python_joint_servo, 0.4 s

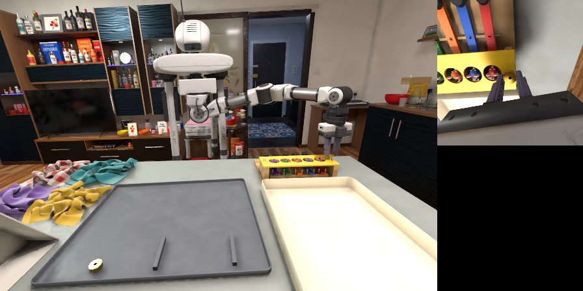R joints -75 105 100 61 72 89 -159, 706 455 107, 0 0 -100, 9 100 0, 26. Torso joints 555. Base. Camera 1324 -146 411, -92 21 -33, 23 97 -4
arm.servo_j([-1.301, 1.835, 1.737, 1.058, 1.261, 1.556, -2.780])
arm.gripper.move(0.026)
torso.move(0.555)
base.move(0.000, 0.000, 0.000)

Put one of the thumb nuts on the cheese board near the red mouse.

arm.servo_j([-1.302, 1.826, 1.743, 1.062, 1.266, 1.545, -2.782])
arm.gripper.move(0.000)
